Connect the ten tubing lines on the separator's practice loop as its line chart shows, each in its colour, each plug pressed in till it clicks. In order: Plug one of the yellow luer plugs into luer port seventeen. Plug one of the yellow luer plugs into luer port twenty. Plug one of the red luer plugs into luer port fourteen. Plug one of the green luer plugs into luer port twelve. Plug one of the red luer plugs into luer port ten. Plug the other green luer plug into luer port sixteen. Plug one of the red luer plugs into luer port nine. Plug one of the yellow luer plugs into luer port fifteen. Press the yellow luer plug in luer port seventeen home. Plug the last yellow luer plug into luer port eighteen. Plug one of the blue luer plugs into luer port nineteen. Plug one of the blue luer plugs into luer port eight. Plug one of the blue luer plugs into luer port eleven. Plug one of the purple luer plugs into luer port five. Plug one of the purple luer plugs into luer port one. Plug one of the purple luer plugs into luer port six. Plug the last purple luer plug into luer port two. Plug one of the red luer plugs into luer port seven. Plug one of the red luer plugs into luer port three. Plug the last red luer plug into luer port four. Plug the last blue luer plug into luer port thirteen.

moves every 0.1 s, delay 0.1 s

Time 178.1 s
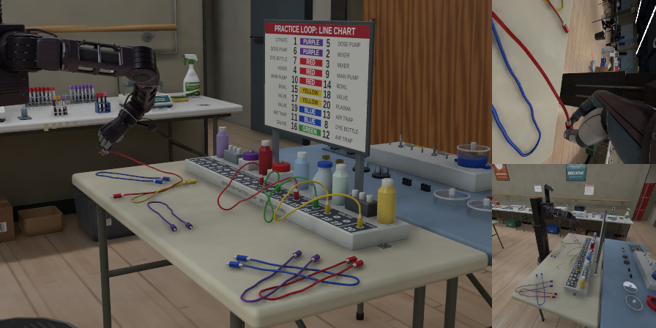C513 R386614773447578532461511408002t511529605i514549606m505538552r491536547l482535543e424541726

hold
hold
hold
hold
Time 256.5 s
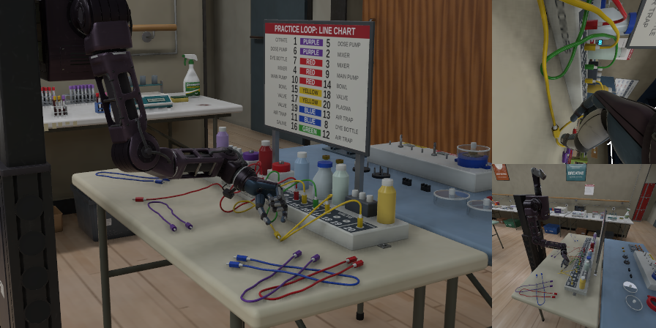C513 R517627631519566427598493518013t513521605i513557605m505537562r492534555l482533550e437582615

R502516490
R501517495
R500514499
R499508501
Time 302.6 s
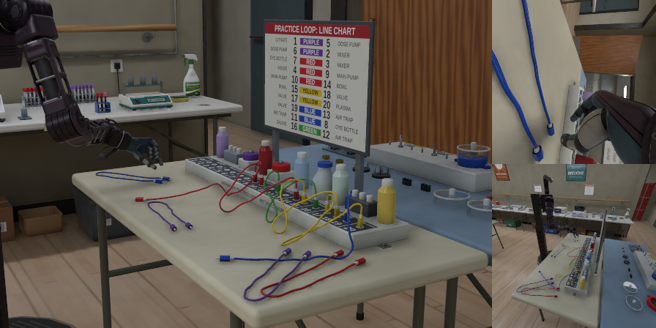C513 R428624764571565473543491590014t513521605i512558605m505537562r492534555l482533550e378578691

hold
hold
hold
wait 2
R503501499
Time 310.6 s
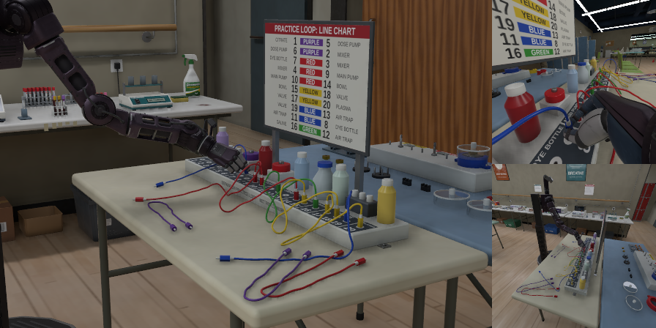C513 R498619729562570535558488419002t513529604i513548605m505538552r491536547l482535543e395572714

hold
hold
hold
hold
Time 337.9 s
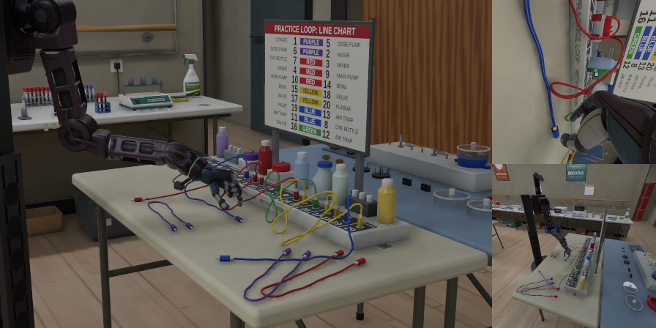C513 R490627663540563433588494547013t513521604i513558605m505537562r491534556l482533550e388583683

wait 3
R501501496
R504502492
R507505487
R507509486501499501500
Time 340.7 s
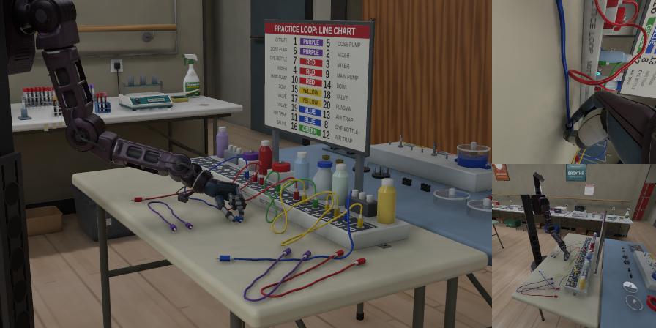C513 R493634658540564434588494547002t512528604i513548605m505537559r491534553l482533548e394582679

Rm500500497r500500498l500500498
hold
Rm500500497r500500498l500500498
R499496500
R499491501m500500498r500501498l500501498
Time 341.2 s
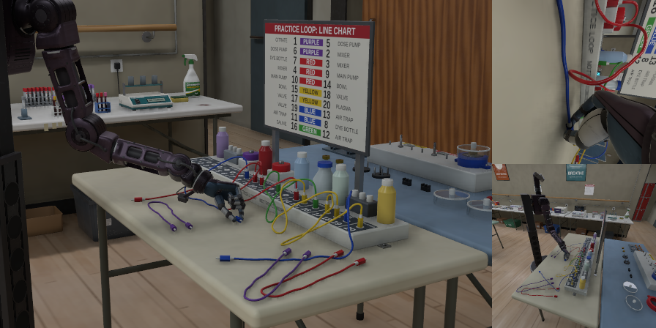C513 R493634658540564434588494547002t512528604i513548605m505537556r492533551l482533546e394582679

R498479502
R495463505501501499500
R492449507503503498500t501508498m500501499r500501499l500501499
R490442509507506497500t501509498i502491497
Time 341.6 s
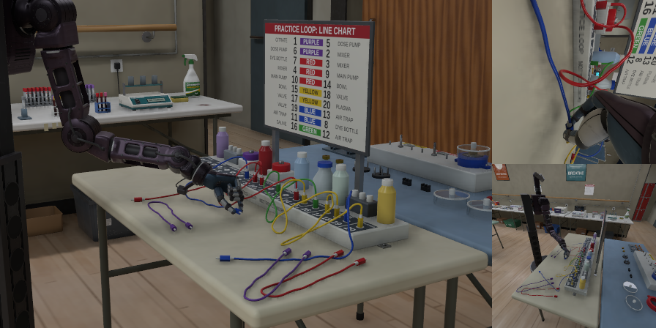C513 R493626658539564434588494547002t512528604i513548605m505537554r492534549l482534544e390583677

R490440510510508496500t501511497i502489496r500501499
R489439512512509495500t501514495i502488495r500501499
R488438512512511495500t502515494i502486494e500498527
R488439513513512494500t503517494i503484493e505496534
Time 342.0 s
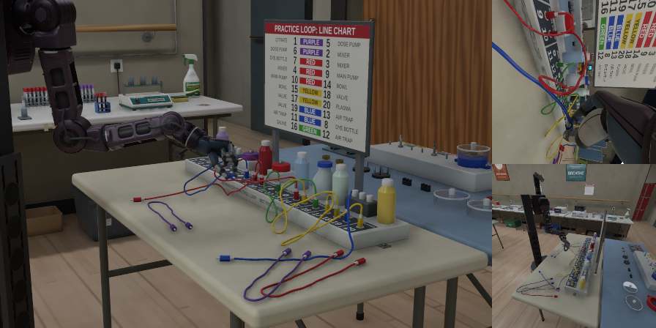C513 R489604662537570439591484537002t512528604i514547605m505538553r492535548l482535543e386583680

R489440514515513493500t503518493i503482492e511493539
R491442515518515492500
R494446517520517492500t505518493i498482491
R498454519522519491500
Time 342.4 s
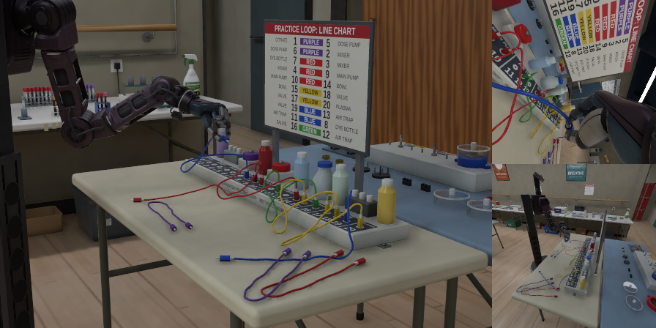C513 R484581668534579449594471517000t509530603i517547605m505538553r492536547l482535543e388581694

R502465520524520490500
R505477520524521490500t507519493i504483492
R509487520524521490500t505513496i502488496m500500499
R512496521524520490500t504509498i501493498
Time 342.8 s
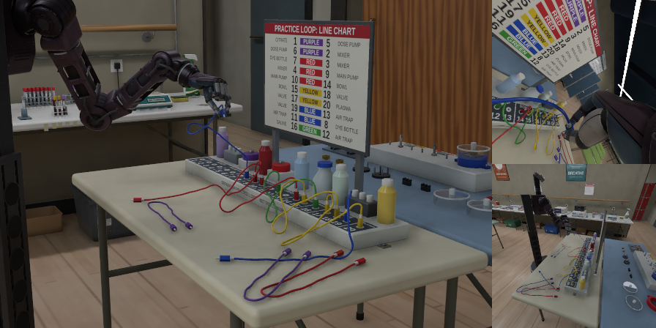C513 R485566676533588467589459481001t511528604i513547605m505538553r492536547l482535543e396571714

R515504521524519490500
R518511520524519490500
R522518519523519490500t501511496i502490496
R525524518523519490500t501513495i502488495
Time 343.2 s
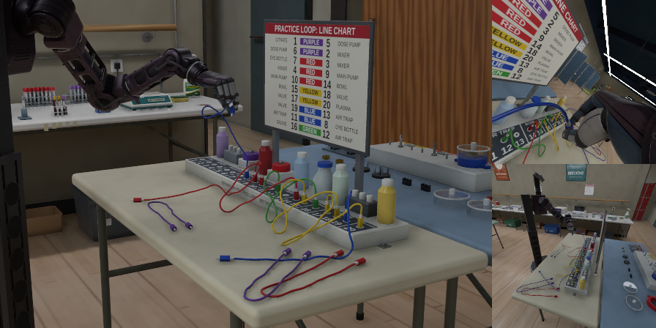C513 R491567685539591487574461445002t513528605i513548606m505538552r492536547l482535543e398560727

R526530517521518490500t501515494i502486494
R527534516520517491500t502517494i503485494
R527537515518515492500t502519493i503483493
R525538513517513493500i503482492
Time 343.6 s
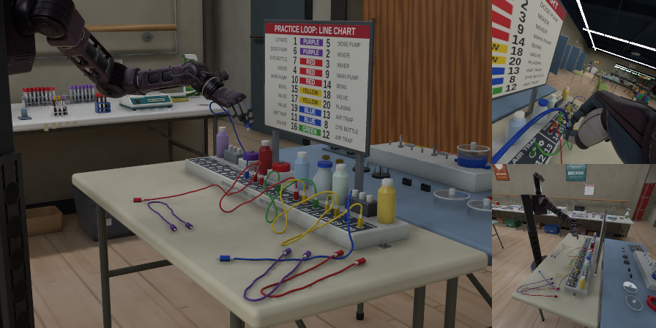C513 R502579693549587503552473419002t513528604i514547605m505538552r492536547l482535543e404553732

R521539510516512493500
R516540507515512493500t506518493i500482491
R510543504513511494500
R505546501512510495500
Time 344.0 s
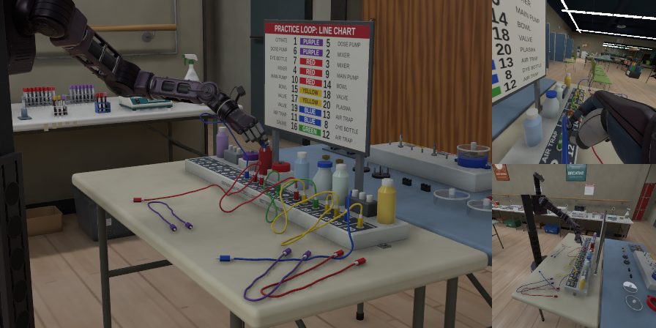C513 R512594697558581512536488407001t510529604i515547605m505538552r492536547l482535543e412552728

R499544498510507496500
R495539497506504498500
R494528496i502483493
R495515497
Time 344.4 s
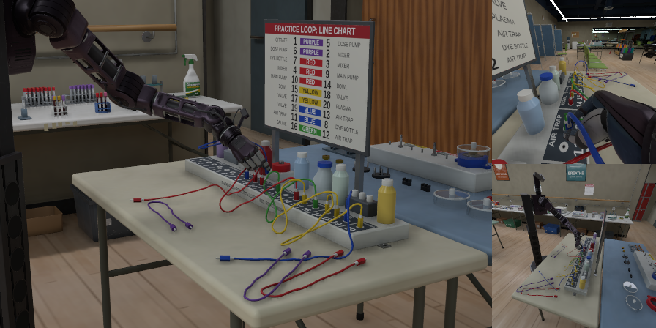C513 R513612698563576516525499403002t512528604i514547605m505538552r492536547l482535543e414560719

R496507499t501514496i500487495
Rt501509498i496491497
hold
hold
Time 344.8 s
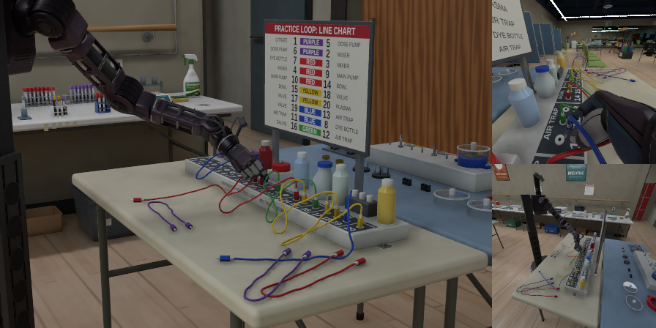C513 R511617697563576516525499403002t510529604i515547606m505538552r492536547l482535543e413562716

Rt503511497i501489496
hold
hold
hold
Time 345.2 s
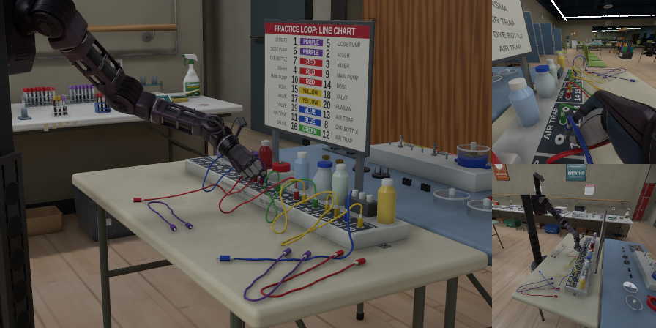C513 R511617697563576516525499403002t510528605i513547606m505538552r492536547l482535543e413562716

R499499499
R499498499
hold
hold
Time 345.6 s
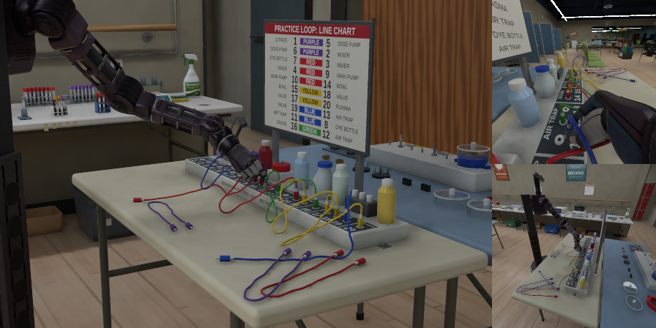C513 R511616697563576516525499403002t510528605i513547606m505538552r492536547l482535543e413562716

hold
hold
hold
R502500501502500500500t503514496i502487495m500500501
R505500502503500501500i503486495
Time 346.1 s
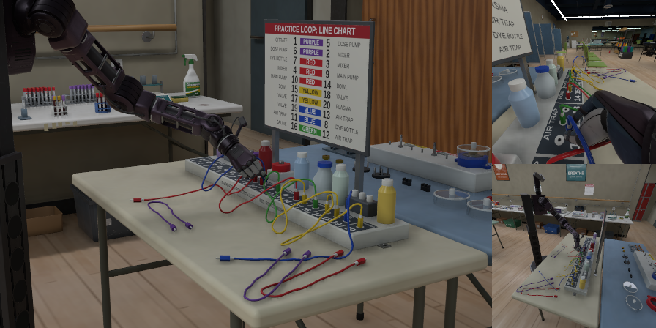C513 R511616697563576516525499403002t510528605i513547606m505538552r492536547l482535543e413562716

R508501504506500503500t504515496
R509502505507500505500
R508504505506500504500
R505504502504500502500
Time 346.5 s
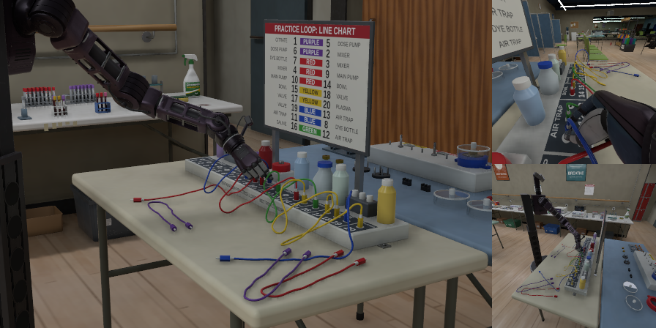C513 R515617699560577522525507403001t510529605i516547606m505538553r492536547l482535543e418559716

hold
R499500500
hold
hold
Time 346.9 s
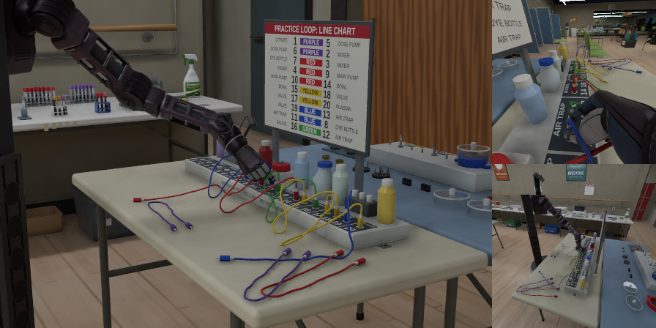C513 R516618699559577523525510404001t510529605i517547606m505538553r492536547l482535543e420558714

hold
hold
R499499499504500505500
R499500498508500509500
R500500499508500508500t504516494i500484493
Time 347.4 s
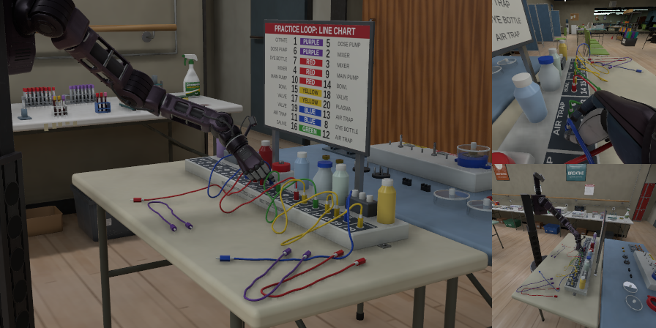C513 R516618699556579526524514404001t510529605i517547606m505538553r492536547l482535543e421558714

R500502500t504515495i500485494
R499503500
R499503499
R499503499
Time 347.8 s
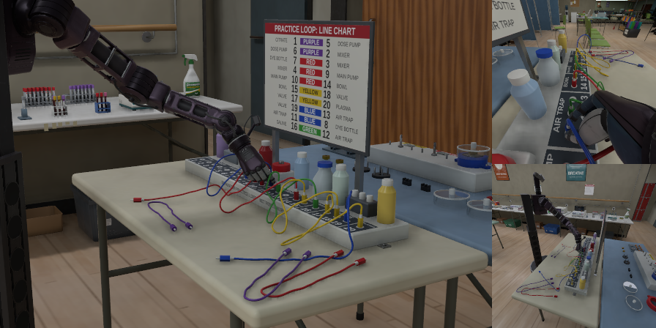C513 R516620699552580530524520405000t509529605i518546606m505538553r492536547l482535543e424555714

R499504499t505517494i499483493
R499505500t505520493i499481492
R499506501t505523491i501478489
R499506502t506526489i504475487
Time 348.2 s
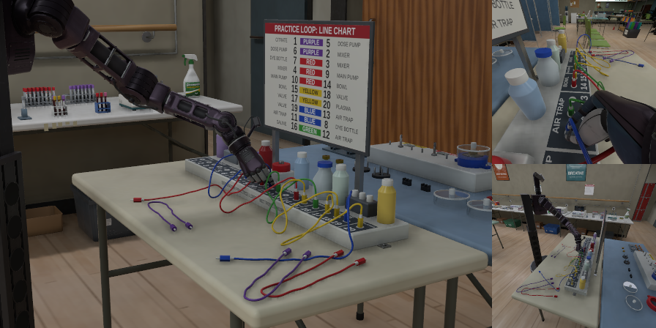C513 R516620699552580530524520405001t509528605i514546606m505538553r492536547l482535543e424556713

R500506501t506528488i504473486
R499506500t507530487i504473485
R497507498
R496507499
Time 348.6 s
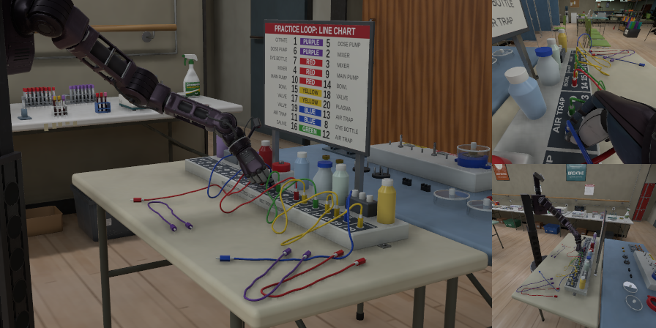C513 R516621699552580530524520405001t508528605i515544606m505538553r492536547l482535543e425556712

R496507501
R497507503
R498506503
R498506502
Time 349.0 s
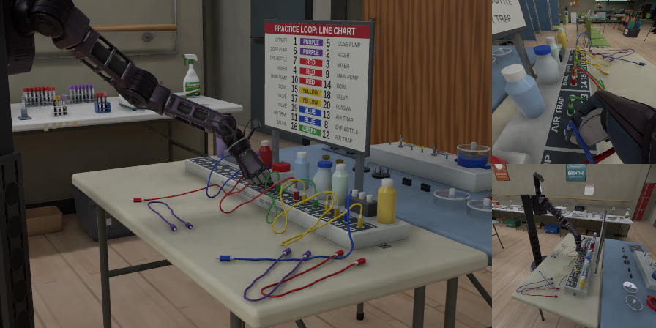C513 R516622699553580530524520405001t508528605i515544606m505538553r492536547l482535543e425556712

hold
R498506501
hold
hold
